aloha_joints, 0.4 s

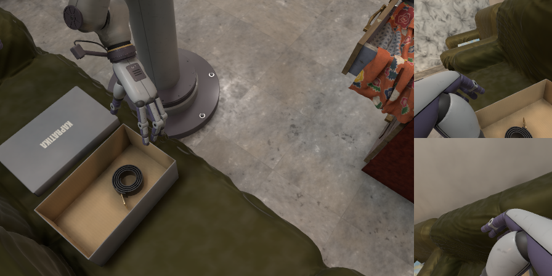R joints -16 23 130 28 -40 42, 555 -144 554, 61 66 -45, 70 -71 -10, 106, tips 16 -12 136, 28 115 137, 6 116 138, -18 116 134. L joints -29 77 84 77 -48 -15, 573 -38 230, 30 -24 -92, -73 -69 -6, 106, tips 16 12 136, 28 -115 137, 5 -116 138, -18 -116 134. Camera 1006 91 907, -48 6 -87, 10 99 1
[-0.508, 1.345, 1.461, 1.349, -0.831, -0.254, 1.00, 0.016, 0.012, 0.136, 0.028, -0.115, 0.137, 0.005, -0.116, 0.138, -0.018, -0.116, 0.134, -0.286, 0.399, 2.275, 0.495, -0.701, 0.732, 1.00, 0.016, -0.012, 0.136, 0.028, 0.115, 0.137, 0.006, 0.116, 0.138, -0.018, 0.116, 0.134]

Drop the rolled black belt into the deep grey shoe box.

done
